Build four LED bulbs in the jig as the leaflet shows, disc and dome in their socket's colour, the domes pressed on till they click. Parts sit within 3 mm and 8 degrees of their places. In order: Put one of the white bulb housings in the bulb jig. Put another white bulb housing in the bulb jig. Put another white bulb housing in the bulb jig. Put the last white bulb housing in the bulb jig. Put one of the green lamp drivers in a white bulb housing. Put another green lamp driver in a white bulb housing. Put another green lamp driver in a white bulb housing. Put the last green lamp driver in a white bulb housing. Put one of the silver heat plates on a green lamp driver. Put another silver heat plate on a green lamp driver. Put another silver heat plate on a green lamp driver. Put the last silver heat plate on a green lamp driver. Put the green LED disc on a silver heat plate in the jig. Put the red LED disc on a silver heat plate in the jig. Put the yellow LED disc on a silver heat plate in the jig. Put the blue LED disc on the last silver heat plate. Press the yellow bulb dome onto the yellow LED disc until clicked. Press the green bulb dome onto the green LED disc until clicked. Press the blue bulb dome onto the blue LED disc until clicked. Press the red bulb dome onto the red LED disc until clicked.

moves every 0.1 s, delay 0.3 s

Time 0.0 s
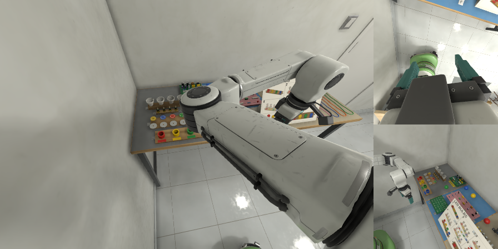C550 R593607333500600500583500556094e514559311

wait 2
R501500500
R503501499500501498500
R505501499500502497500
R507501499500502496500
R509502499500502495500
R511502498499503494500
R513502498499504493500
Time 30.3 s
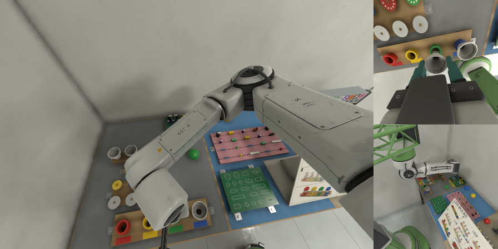C550 R491625262500600500599500516053e545550323

R500520500
R500518500
R500514500
R500507500
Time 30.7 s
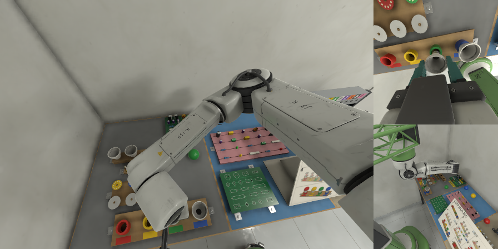C550 R491629262500600500599500516053e545552322

hold
hold
hold
R500500500500500500510
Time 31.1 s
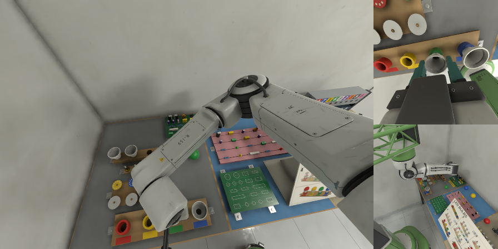C550 R491635262500600500599500516053e545555321

hold
hold
hold
hold
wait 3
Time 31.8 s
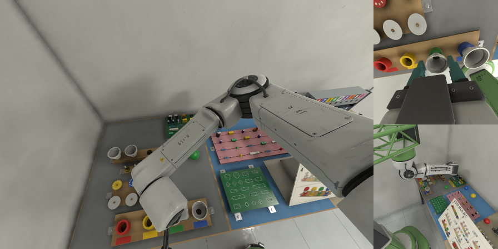C550 R491635262500600500599500516063e545555321

hold
hold
hold
R500489500e502497501
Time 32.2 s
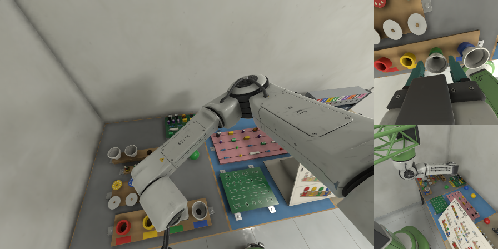C550 R491635262500600500599500516063e545555321

R499478502
R490475513
R479479525
R470485534
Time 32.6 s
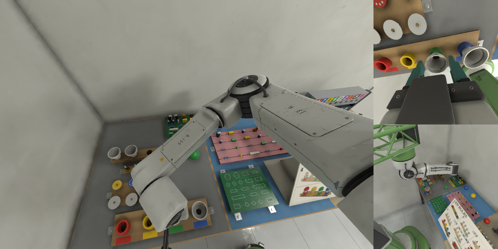C550 R491634262500600500599500516063e545555321

R467490538e496490502
R465495541
R465497541
R465499541
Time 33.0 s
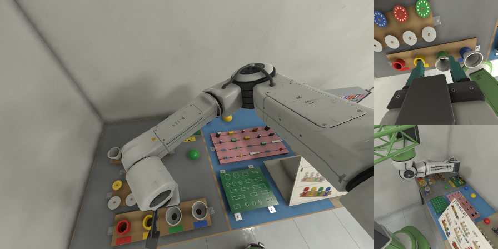C550 R483625271500600500599500516063e545548323

R465500541
R466501541
R466502541
R465503541
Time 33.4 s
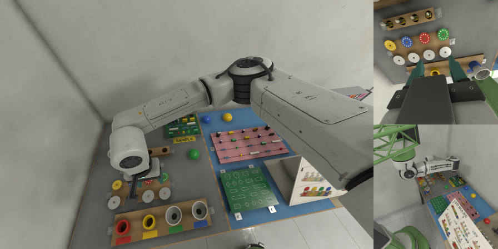C550 R468623289500600500599500516063e541545323

R465504541
R466506540
R468507538
R475510530
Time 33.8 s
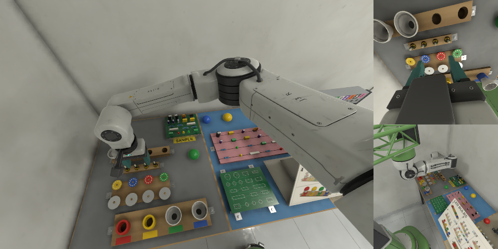C550 R454624306501600500599500516063e532544321

R483511519
R492508509
hold
R500500500
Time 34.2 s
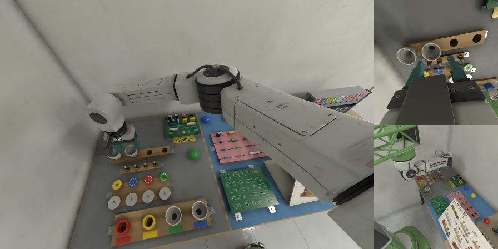C550 R441627322501600499599500516063e520547316

R500500500
hold
hold
R500507500
R500514500
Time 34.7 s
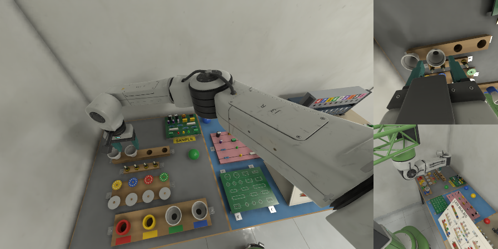C550 R439629324500600500599500516063e517548314

R500518499
R500517499
R500510500
R500504500
